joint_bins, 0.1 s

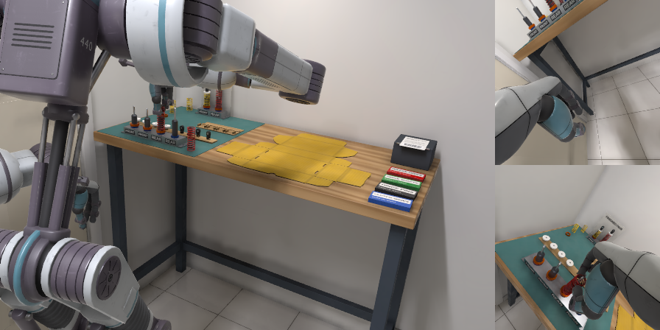R joints 92 29 -83 125 33 -98 88, 591 52 948, 2 0 -100, 100 2 2, 11, tips 24 35 133, 26 78 135, 9 55 81. L joints -22 25 -17 140 -16 -58 36, 274 169 688, 0 0 -100, -100 0 0, 20, tips 22 -38 153, 30 -78 154, 6 -78 154. Torso joints 474. Base. Camera -753 -479 1333, 92 16 -36, 19 -98 6

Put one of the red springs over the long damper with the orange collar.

128 128 128 128 128 128 128 25 128 126 129 128 129 128 128 128 128 128 128 128 128 128 128 128 43 128 128 128 128 128 128 128 128 128 128 128 128 128
